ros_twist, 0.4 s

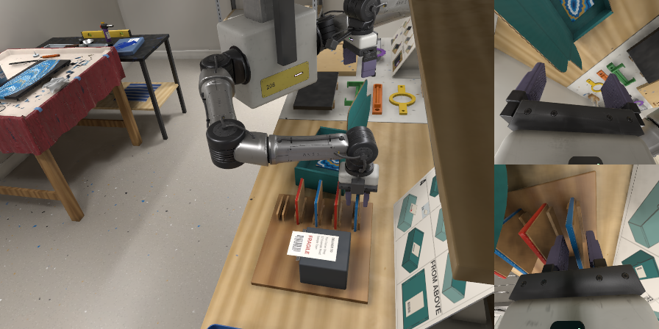R 596 -151 942, 0 0 -100, 74 67 0, 32. L 358 76 1170, 0 0 -100, -96 26 0, 94. Base. Camera 1140 -735 1688, -71 36 -61, 53 84 -12

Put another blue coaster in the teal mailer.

right_twist: {linear: {x: 0.000, y: 0.000, z: 0.000}, angular: {x: 0.00, y: 0.00, z: 0.00}}
right_gripper: {position: 0.000}
left_twist: {linear: {x: 0.000, y: 0.000, z: 0.000}, angular: {x: 0.00, y: 0.00, z: 0.00}}
left_gripper: {position: 0.094}
cmd_vel: {linear: {x: 0.000, y: 0.000}, angular: {z: 0.000}}
